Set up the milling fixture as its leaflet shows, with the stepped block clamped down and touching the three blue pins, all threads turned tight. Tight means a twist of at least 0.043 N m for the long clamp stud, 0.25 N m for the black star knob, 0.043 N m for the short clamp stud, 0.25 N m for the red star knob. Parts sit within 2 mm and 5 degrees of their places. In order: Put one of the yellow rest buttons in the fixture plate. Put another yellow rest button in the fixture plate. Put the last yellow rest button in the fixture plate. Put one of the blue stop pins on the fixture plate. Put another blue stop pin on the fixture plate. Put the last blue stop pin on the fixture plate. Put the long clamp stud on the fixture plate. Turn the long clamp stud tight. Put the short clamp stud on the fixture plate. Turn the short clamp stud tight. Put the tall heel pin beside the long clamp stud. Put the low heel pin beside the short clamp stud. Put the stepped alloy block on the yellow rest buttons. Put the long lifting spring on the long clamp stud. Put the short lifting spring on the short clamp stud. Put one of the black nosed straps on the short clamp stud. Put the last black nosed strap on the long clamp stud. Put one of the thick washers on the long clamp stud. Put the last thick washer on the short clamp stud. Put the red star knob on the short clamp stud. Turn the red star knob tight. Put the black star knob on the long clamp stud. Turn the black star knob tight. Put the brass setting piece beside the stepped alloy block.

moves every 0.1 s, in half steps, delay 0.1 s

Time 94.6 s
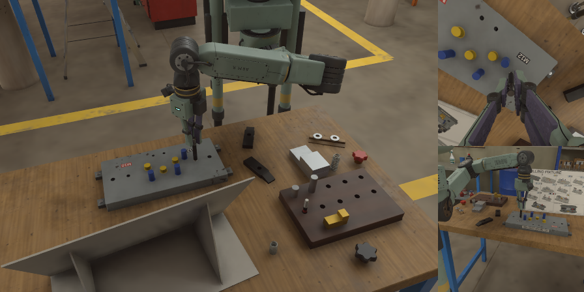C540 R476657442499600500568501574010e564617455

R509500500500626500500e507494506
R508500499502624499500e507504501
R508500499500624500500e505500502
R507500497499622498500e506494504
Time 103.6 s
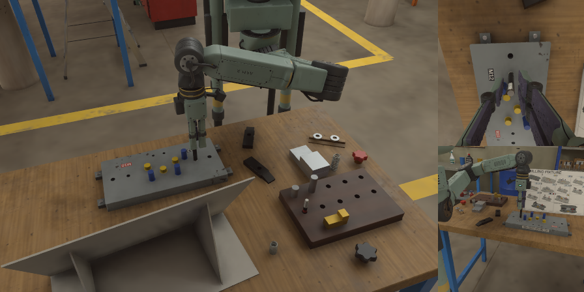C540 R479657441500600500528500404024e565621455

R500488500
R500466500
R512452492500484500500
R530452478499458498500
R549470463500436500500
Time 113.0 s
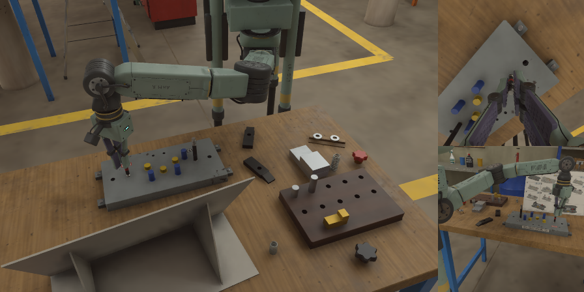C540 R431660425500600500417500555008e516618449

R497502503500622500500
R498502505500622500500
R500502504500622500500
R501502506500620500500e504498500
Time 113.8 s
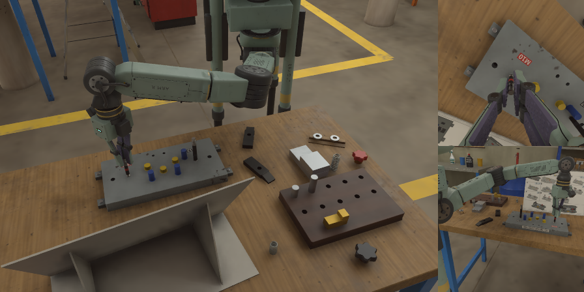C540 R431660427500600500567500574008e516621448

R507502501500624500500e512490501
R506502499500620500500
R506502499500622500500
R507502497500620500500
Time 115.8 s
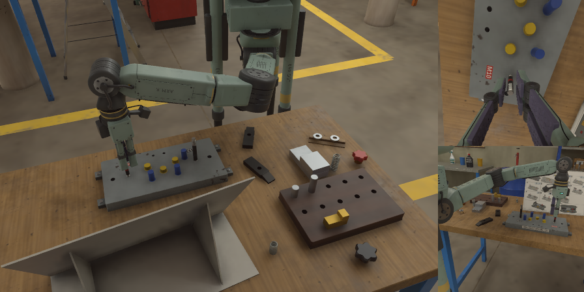C540 R433661427500600500555500416017e518623448

R495498504500386500500
R495500502500378500500
R495500502500378500500
R494500501500380500500
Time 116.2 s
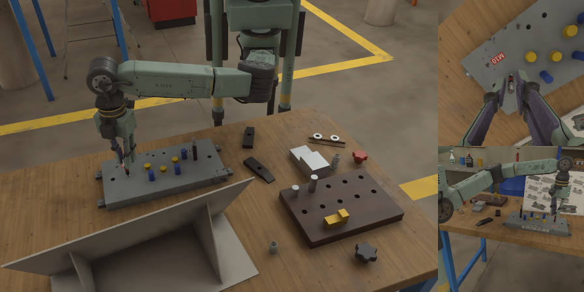C540 R432660427500600500598500481017e518617449

R493500499500378500500
R493500499500376500500e494490505
R495500498500378500500
R496500495500376500500
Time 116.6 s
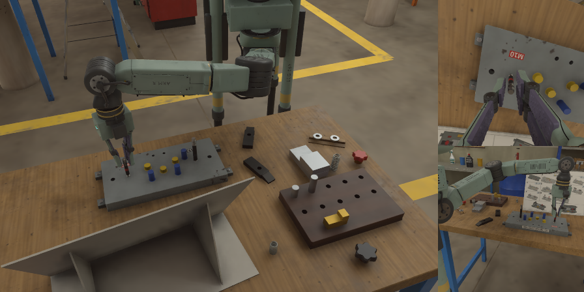C540 R431661427500600500578500563017e517614450

R497498493500378500500
R498500495500378500500
R499500494500376500500
R500500496500378500500
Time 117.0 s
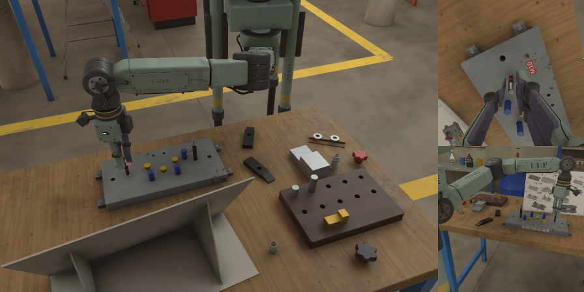C540 R430660426500600500502500600017e516611452

R503500492500376500500e502488504
R504500494498378501500e503506497
R505500496500378500500
R505500498500376500500e504498500
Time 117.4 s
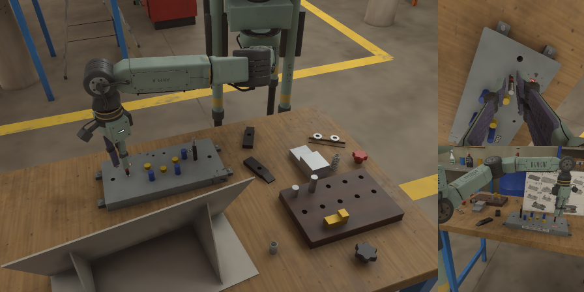C540 R431660425500600500425500566017e516609452

R505498498500376500500e503502497
R506502499500378500500
R506502499500378500500e505494502
R507498501500378500500e505504498
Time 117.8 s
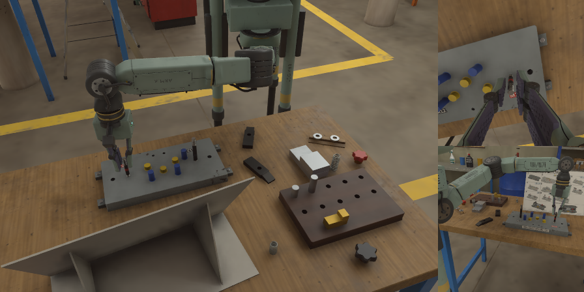C540 R432661425500600500401500484017e518609452

R508500503502376499500
R506502504502376499500
R502498505500380500500
R502498505499398498500
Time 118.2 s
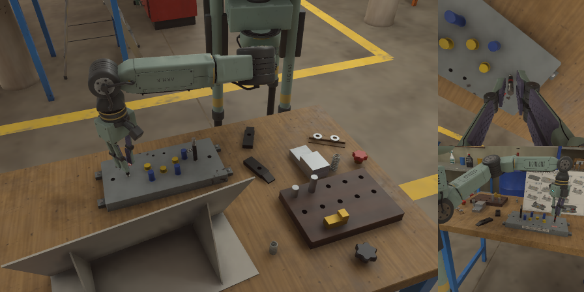C540 R433661425500600500448500414017e519608453

R502500504500422500483
R501500502500456500500e500498500
hold
hold
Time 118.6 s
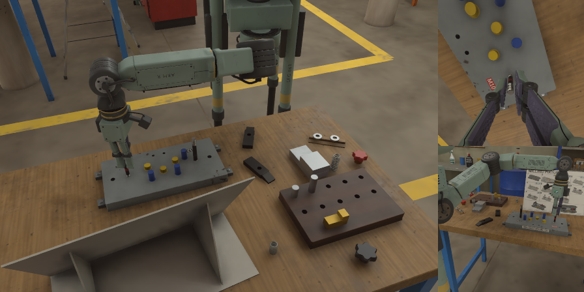C540 R434660426500600500493500400010e519605454

hold
hold
R499500498500506500500
R498500496500534500500
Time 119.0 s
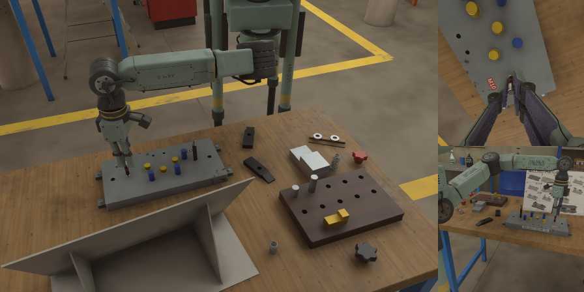C540 R434660426500600500492500400008e519605454

R498500496500568500500
R498500495500598500500
R495500494500616500500
R496500495501624502500
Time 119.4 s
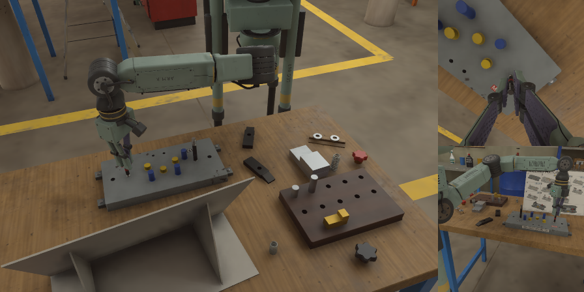C540 R433660425501600500443500418008e519608453

R494500496501622502500
R493500499501622502500
R493500499500624500500
R494500501500624500500
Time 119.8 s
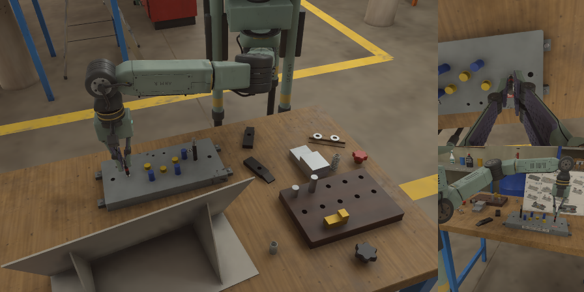C540 R432660424500600500400500492008e517612451

R495500502501622502500
R495500504501622502500
R496500506500624500500
R496500506500622500500
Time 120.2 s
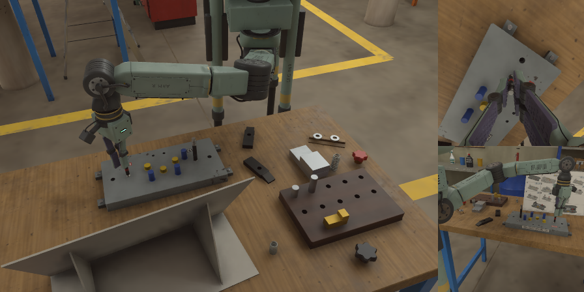C540 R431660425500600500430500571008e516616450

R499500507500624500500
R501500506500624500500
R502500505502626499500
R504500505502622499500
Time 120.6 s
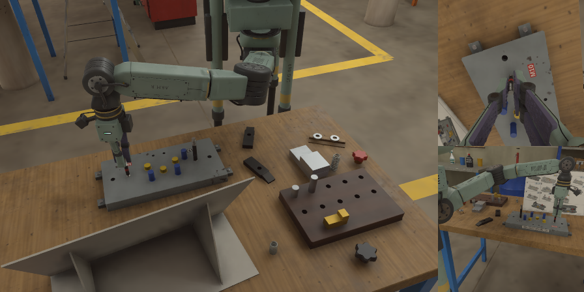C540 R430660426500600500511500599008e516619449

R504500505500624500500
R506500504500622500500e506496499
R508500503500622500500
R507500501500624500500
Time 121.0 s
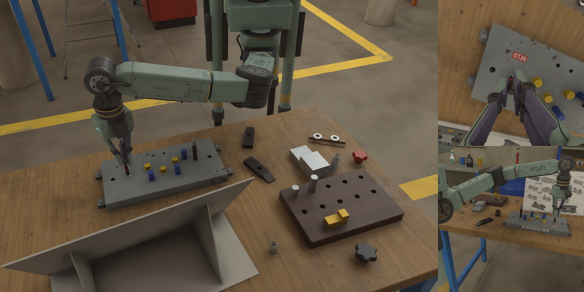C540 R431661428500600500583500555008e516621448

R508500499500624500500
R507500497500624500500e504496500
R507500497499624498500e506484504
R506500495499622498500e505492502
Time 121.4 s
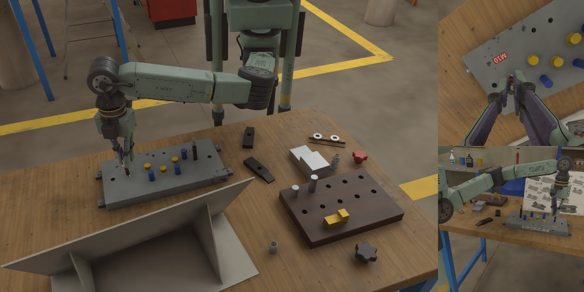C540 R432661428500600501596501471008e518621448

R506500493500620500500e504504498
R504500494500602500500
R502500495498578501500
R500500496498544501500
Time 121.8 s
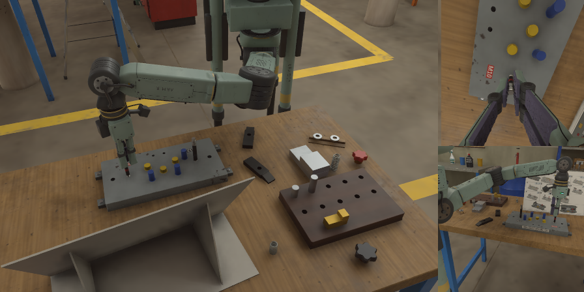C540 R433661427500600501547500412008e518621448

hold
R499500498500502500500
hold
hold
R499500498500498500510
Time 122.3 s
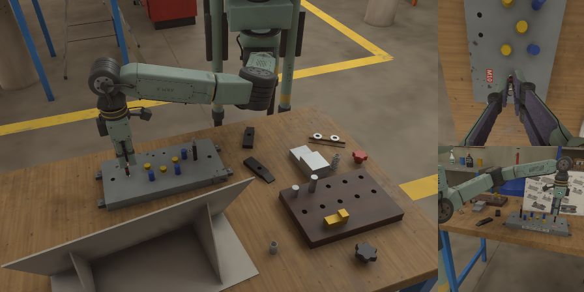C540 R433661427500600500535500406008e518622448

R499500498500498500509
hold
hold
R501500502498494501500
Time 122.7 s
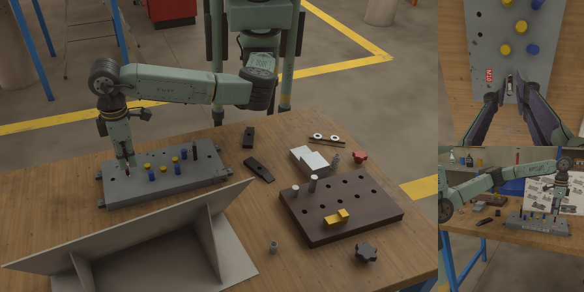C540 R433661426500600501536500407017e518622448

R499500503500466500500
R497498503500432500500
R495498504500402500500
R496500506500384500500
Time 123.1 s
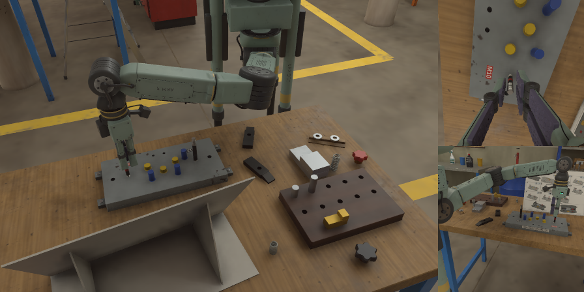C540 R433661427500600500556500417017e518621448

R495500504500380500500
R495500502500376500500
R494500501500374500500
R493500499500374500500
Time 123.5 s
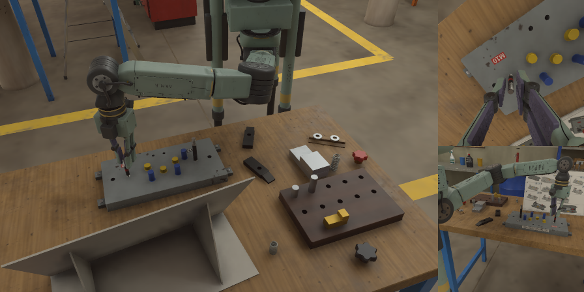C540 R432660428500600500599500486017e518618449

R493500499500374500500
R494498496500374500500
R496500495500378500500
R496500495500378500500
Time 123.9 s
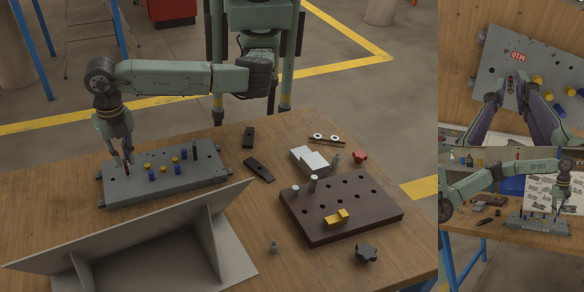C540 R431661427500600500572500569017e517614450

R498500495500378500500
R499498494500374500500
R501500493498374501500
R501500493498374501500e501496502
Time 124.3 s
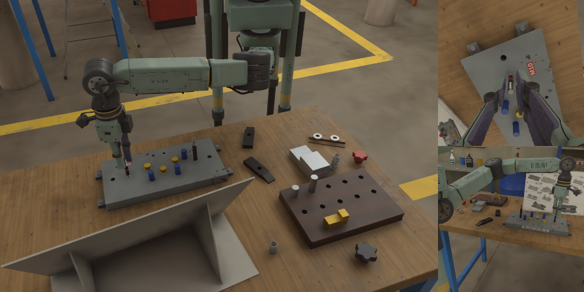C540 R430660426500600500494500600017e516611452

R502500495500376500500
R505500496500378500500
R505500496500374500500e505504498
R507500497500376500500
